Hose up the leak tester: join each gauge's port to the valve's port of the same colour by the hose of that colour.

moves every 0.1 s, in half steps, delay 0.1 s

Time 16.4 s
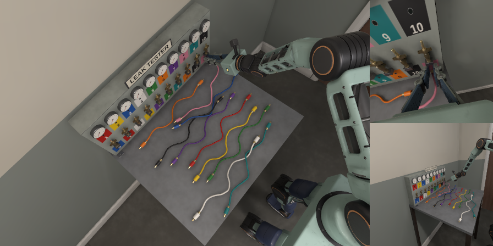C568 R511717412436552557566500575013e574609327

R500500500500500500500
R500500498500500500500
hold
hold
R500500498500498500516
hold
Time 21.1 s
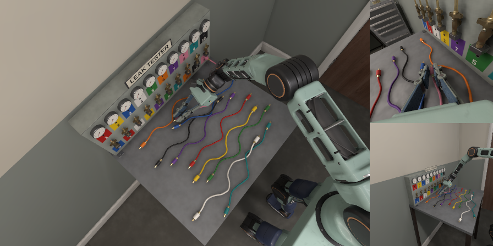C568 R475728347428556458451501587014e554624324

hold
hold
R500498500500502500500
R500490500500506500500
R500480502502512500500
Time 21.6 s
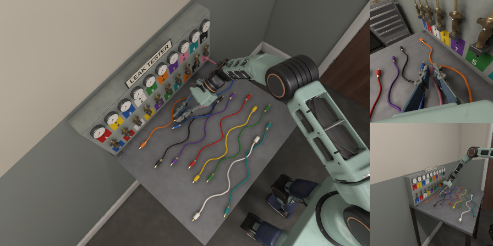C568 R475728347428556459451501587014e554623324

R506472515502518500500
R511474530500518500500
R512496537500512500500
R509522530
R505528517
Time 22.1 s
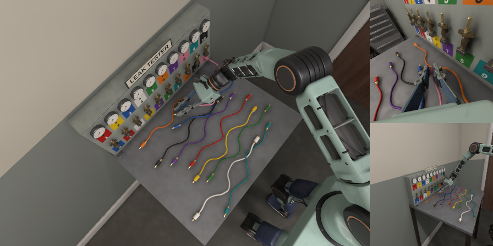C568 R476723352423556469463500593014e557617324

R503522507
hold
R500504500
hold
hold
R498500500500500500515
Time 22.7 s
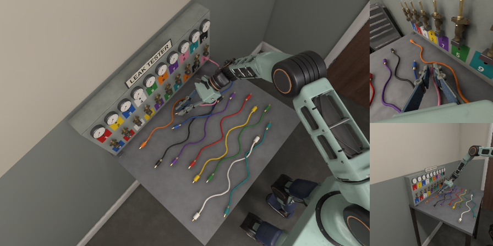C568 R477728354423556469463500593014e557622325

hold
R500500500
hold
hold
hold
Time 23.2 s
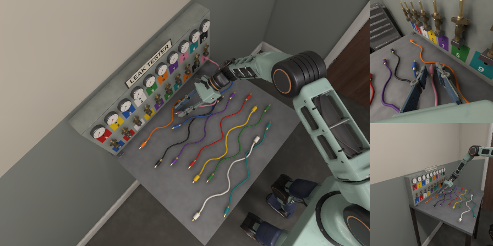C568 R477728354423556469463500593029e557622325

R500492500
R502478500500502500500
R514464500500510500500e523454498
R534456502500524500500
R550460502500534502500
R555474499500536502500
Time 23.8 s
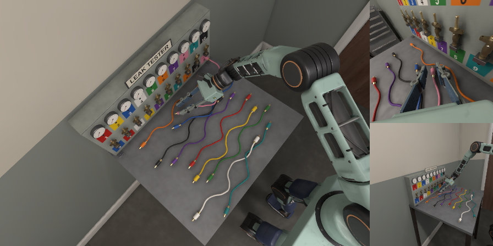C568 R480721355421556477472500596029e562612324

R549488500498532500500
R534496502498522500500
R518498501500512500500
hold
R502500500
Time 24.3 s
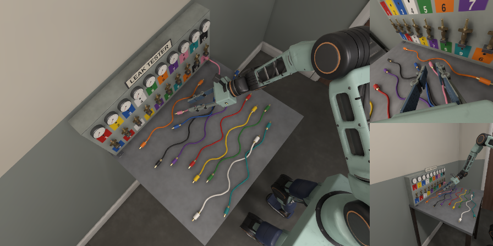C568 R491717355417555497497500600029e572601323

hold
hold
R488502498500494500500
R472506497498486500500
R456516497498480498500
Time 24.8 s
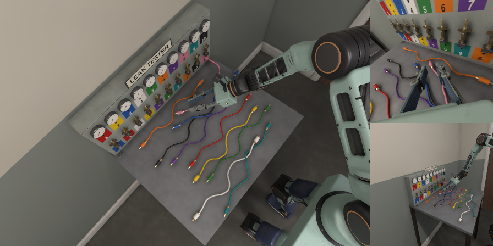C568 R490717355417555496495500600029e572601323

R448526495500476498500
R456538497500480500500
R470546497500490500500
R486540498500496500500
R494526499
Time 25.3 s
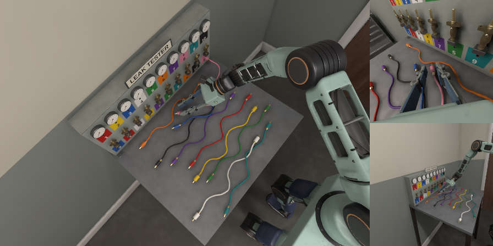C568 R480725354419556481478501598029e562613325

R500514500
hold
hold
R500502500500500500471
hold
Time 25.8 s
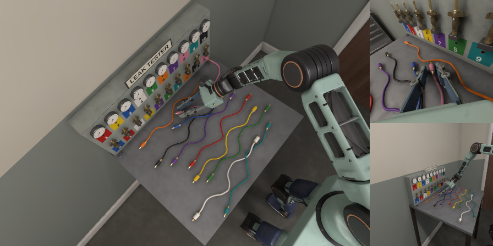C568 R479729354419556481477501597029e561617325

R500502500
hold
hold
hold
R500496500
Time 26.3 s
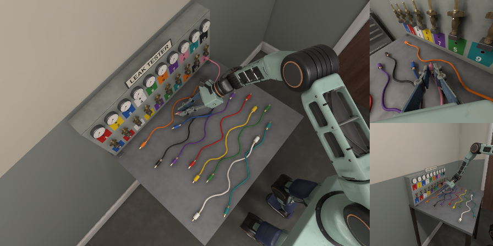C568 R479729354419556481477501597014e561617325

R502476500
R504450503500504500500
R518422513500520500500
R534406524500536500500e551398474
R549400533500546500500e561392466
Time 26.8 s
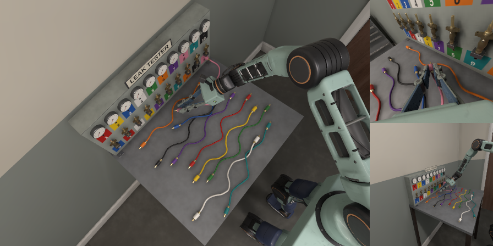C568 R480719355418556486484500599013e564607323

R555404538500550502500e554396454
R557406538500554502500
R558408538500554500500
R558408538500554500500
R558408542500554500500
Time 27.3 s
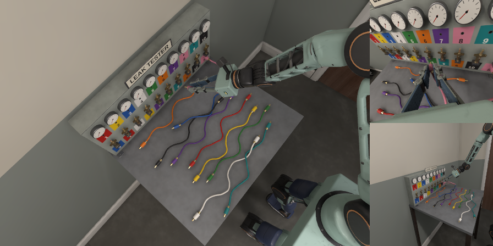C568 R495693365421555526531500595013e576579309

R545422548500550500500
R523444557500544500500
R483492564500528500500
R449532564500512500500
R444538554
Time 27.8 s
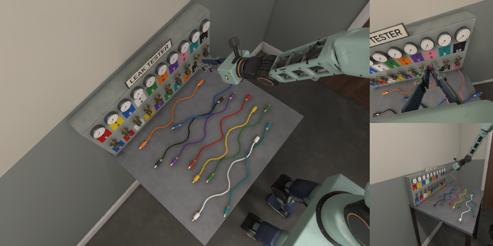C568 R503677378438556555566500575013e574567295

R460520536
R479506519502500500500
hold
hold
hold
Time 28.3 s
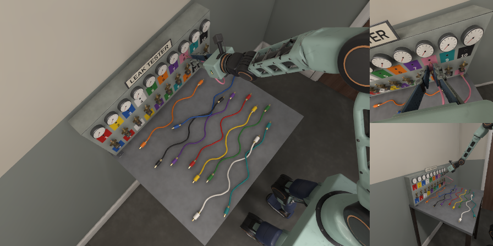C568 R494682387439556556568500574013e567575302

R493498503
R489496506502498500500
R487498506
R488498508
R488498510
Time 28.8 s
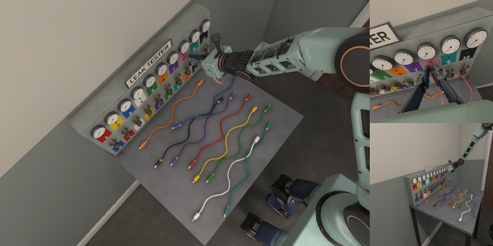C568 R492682388438555556567499574013e567575302

R486496510502500502500
R487496506503500505500
hold
hold
R484494510
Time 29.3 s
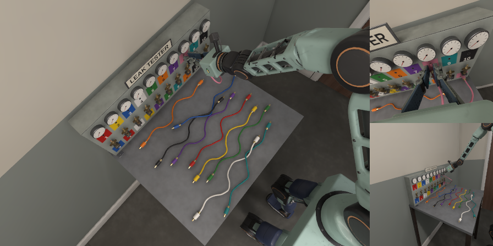C568 R491682389438555557567499574013e566576303

R477494514503498505500
R471492517505498505500
R464490522507498507500
R464490522
R462488522507498507500
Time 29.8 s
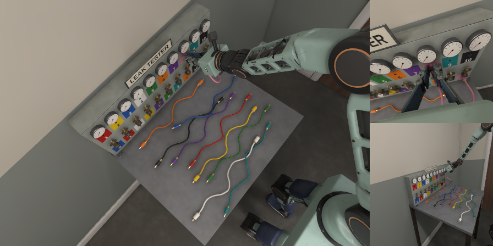C568 R490682390438554557567499574013e565577304

hold
R464490520
R475492514505498505500
R487494506502498502500
R496496501500498500500
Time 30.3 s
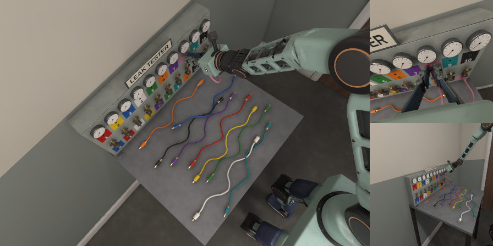C568 R490682390438555557567499574013e565577304

R500498498500498500500
R502498498
hold
hold
R500500498500500500515
hold
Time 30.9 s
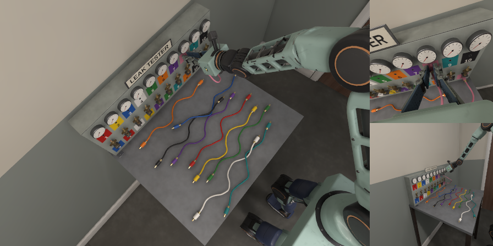C568 R490682390438555556567499574013e566577304

hold
R502500500
hold
hold
R505496495
R514490486
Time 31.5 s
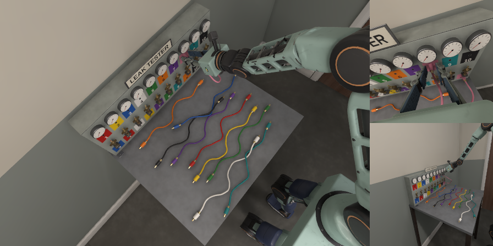C568 R490682390438555556567499574029e566577304

R528480476
R540468468
R555470465498500498500
R571484465496500497500
R583498467495498495500
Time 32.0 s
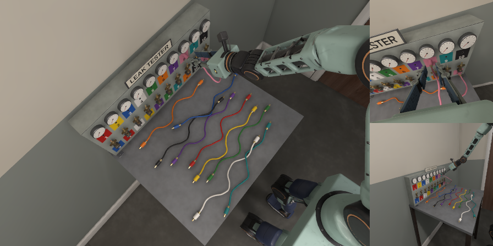C568 R499676383439555556567499574029e572569297

R584504470493498495500
R580506471493500493500
R578508472493500493500
R578508472493500493500
R578510470491500492500
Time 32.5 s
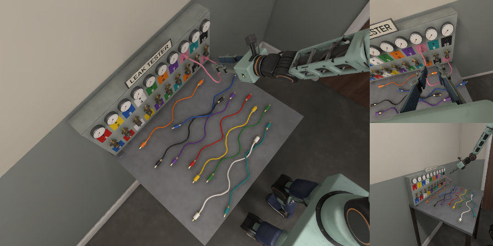C568 R520676375442561553567499574029e584562291

R567510473493498493500
R550506478
R529504485498500498500
R512502492
R502502498
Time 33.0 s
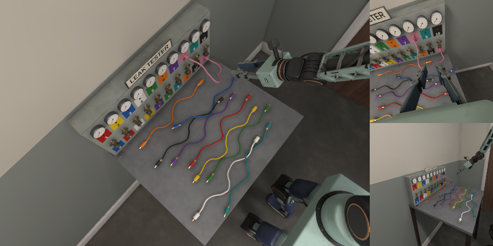C568 R536678368444566550567500575029e591559286

hold
hold
R491514494500510502500
R480532488502518502500
R471548481502524502500
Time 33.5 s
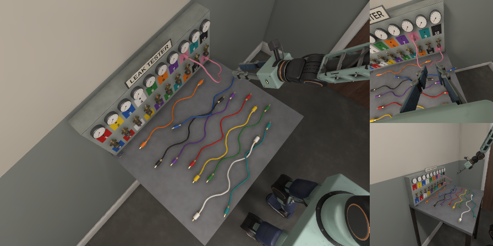C568 R536679368445566551569500573029e590559286

R471556481502530502500
R473562481504532503500
R469568481504536501500
R461578481504542501500
R452582484506548501500
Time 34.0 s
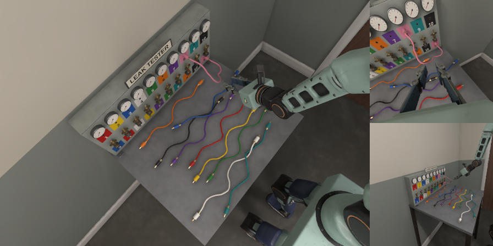C568 R528694363460563566585500552029e569567292

R443572499506550501500
R437556512506552501500
R435536526506548501500
R435520536506540501500
R440508543504534503500e451548490
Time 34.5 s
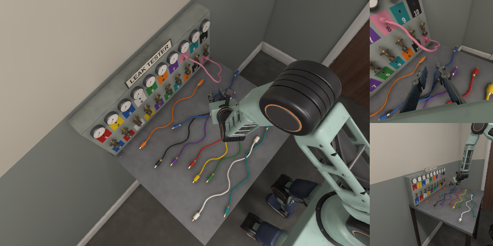C568 R513711364492559581599498510029e536586290

R444504545504530503500e465548502
R448506544504526501500
R459514540502522500500
R477520527502514500500
R493522515
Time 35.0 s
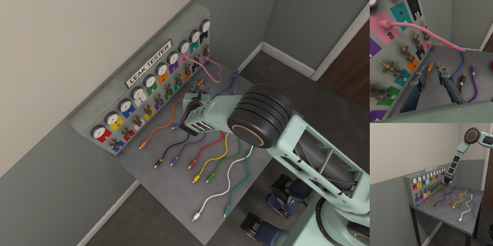C568 R499714376515556582599499483029e525600290

R501514506
R501504504500498502500
hold
hold
R499500508500508500500
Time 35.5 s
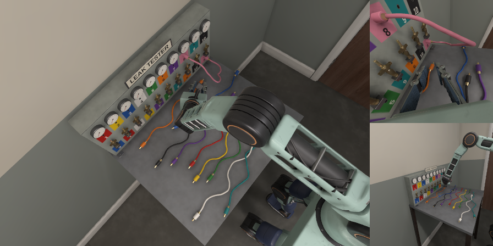C568 R498717378516556582598499481029e524604292

R495504517500518500500
R493516531500528500500
R495526540500534498500
R497540532500526498500
R501546520500516500500
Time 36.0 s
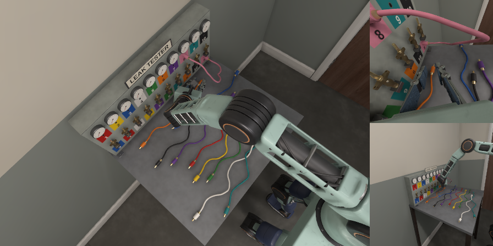C568 R497720384532555577593499463029e522615296

R498538510
R499524504
hold
hold
R498500500
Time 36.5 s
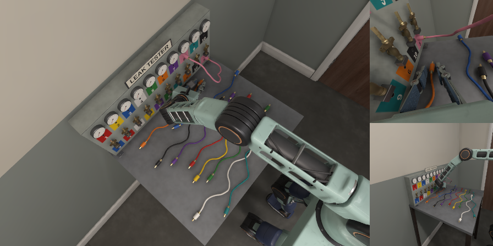C568 R497728387537555574590498456029e521627299

hold
R500500500500500500472
hold
hold
hold
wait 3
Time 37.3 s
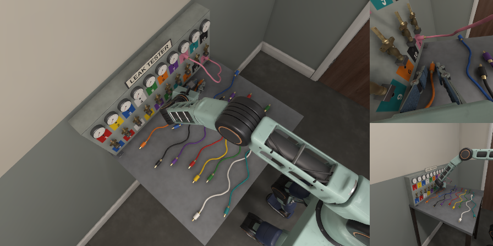C568 R497728387537555575590499456025e521626299

hold
hold
hold
hold
hold
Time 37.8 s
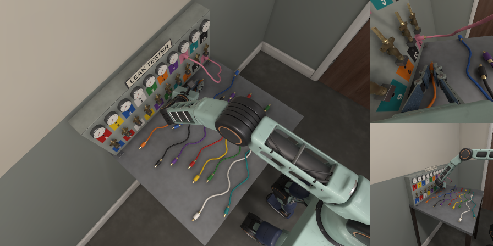C568 R497728387537555575590499456014e521626299

R502486498
R505472495502498500500
R510458488502490500500
R515456480500478500500
R518468477500464500500
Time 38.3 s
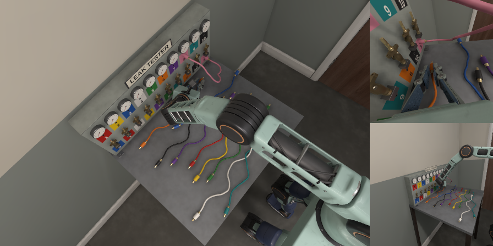C568 R498723386534555576591499459014e522619297

R524486476502452498500
R524498476502448498500
R524500476500448498500
R522498477500446498500
R517498481500446500500
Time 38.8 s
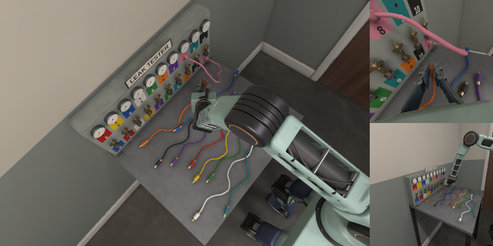C568 R504718379499553585600499501014e526600291

R510496488502444500500
R503496492502442502500
R494496499502444502500
R487494508502444502500
R474492520502444502500
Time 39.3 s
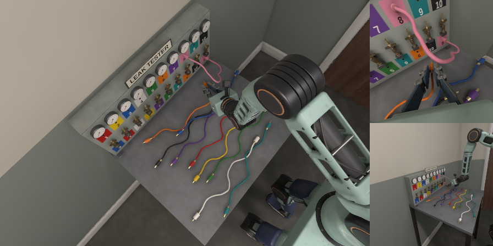C568 R506718376458553574587499550014e541595304

R464492531502448502500
R459494540502466500500
R456498543502482500500
R460500534
R474500524
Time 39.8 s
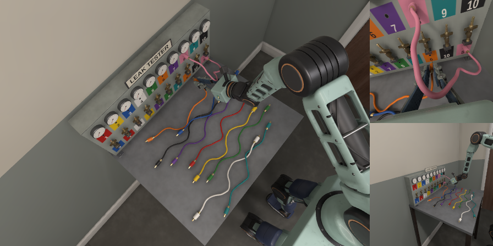C568 R497717383434552554563500578014e553599314

R488500512
hold
hold
hold
R495498505500498500500
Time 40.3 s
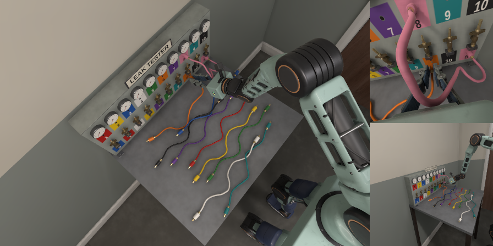C568 R494717386434552554563499578014e552600315

R490498511
R490498512
R490498509
R486496510500498500500
R481496515502498502500
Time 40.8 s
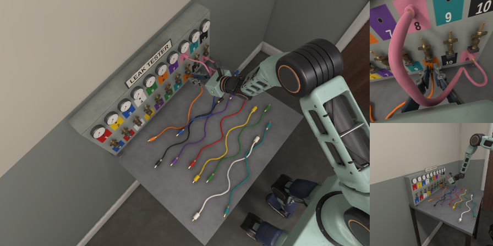C568 R493717388433552553562499578014e552601315

R481494515
hold
R480494513
hold
R480494511
R488494502
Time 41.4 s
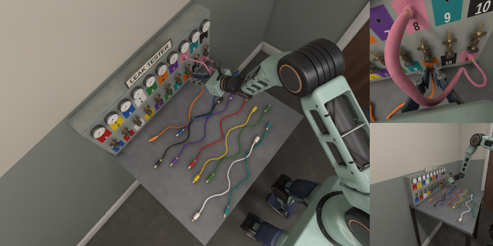C568 R493717388433552553562500579014e553601316

R497494495
R497498493502498502500
R497504495498500498500
R494506501
R491502505
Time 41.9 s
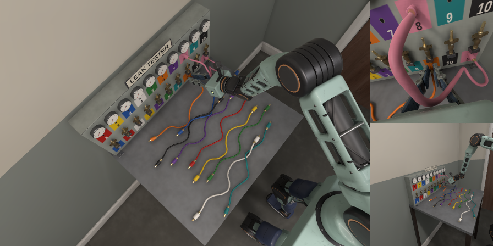C568 R492717387433552553562499579014e552601315

R488498508500500500500
R486494512502498502500
R486494510
hold
R491494507
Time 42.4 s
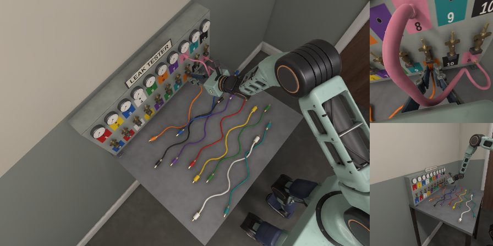C568 R491717389433552553562499579014e552602316

R491494507502500502500
hold
hold
R486492514502504502500
R481490519502506502500
R475488526503504505500
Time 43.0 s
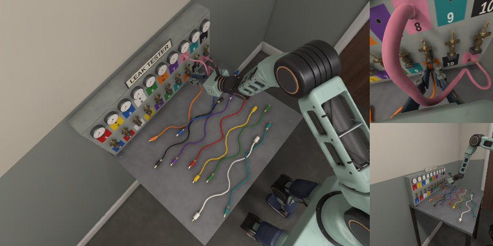C568 R491717389434552554563500577014e552602315

R468486531505502505500
R471486528507500505500
R468486531507500507500
R466484531
R469486529
R478490521506500503500
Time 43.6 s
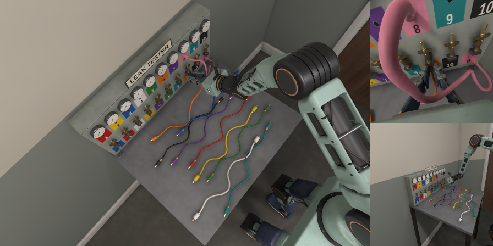C568 R490717390435552555565500576013e551602315

R488496510502500500500
R495498505500498498500
R500502500498498498500
hold
R500502500498500498500
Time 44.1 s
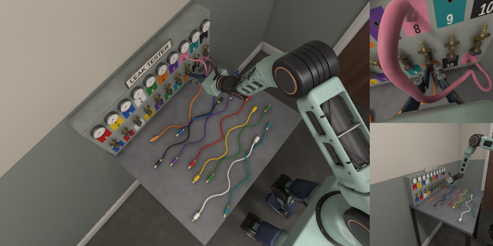C568 R490717390435552555564500576013e551602315

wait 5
R502504498
hold
hold
R502504498498498498516
hold
hold
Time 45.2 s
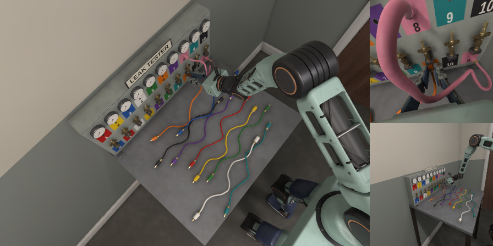C568 R491718389435552555564499577021e551602315

hold
R502496498
R510490489
R520482477
R528472464500498500500
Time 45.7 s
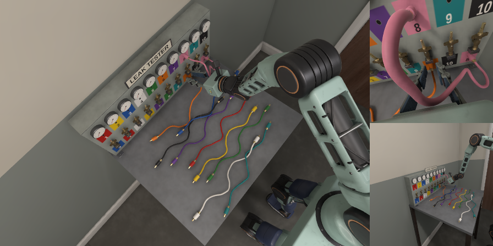C568 R492716388435552555564499577029e552601315

R524476451498492500500
R512490443498486498500
R493504432498480498500
R477512419500472500500
R460510410500464500500
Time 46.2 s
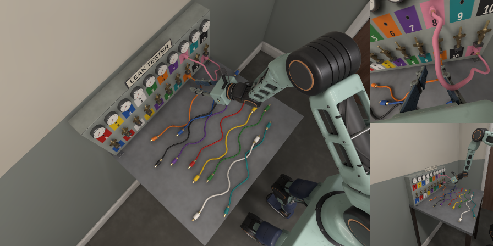C568 R495713372429553546554500584029e555593312

R443506403498458498500e491500494
R429500403498454498500e484498489
R423498406498454498500e480502488
R422498410498454498500e477504490
R420498409498454498500
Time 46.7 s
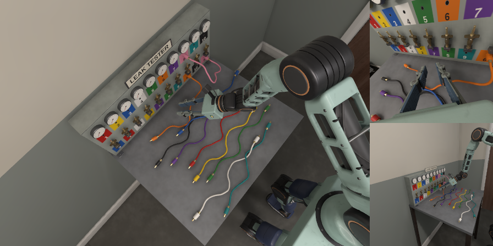C568 R478714347418554515518500598029e552593310

R422498412498456498500
R426500419500460498500
R443508442500470500500
R465522470500484500500
R485524491
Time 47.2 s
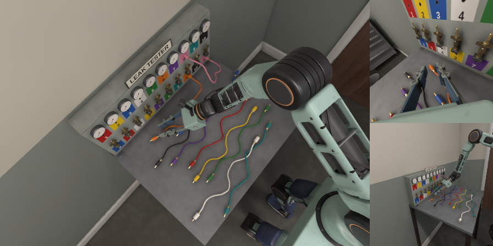C568 R460715327418556486483500599029e544596307

hold
hold
R500500500
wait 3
R500498502
hold
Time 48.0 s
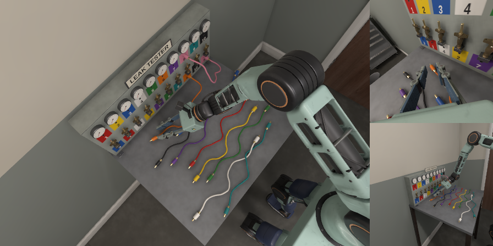C568 R458717326418556486483500599029e542599308

hold
hold
R494502499500490500500
R486504500500478500500
R476512500500464500500
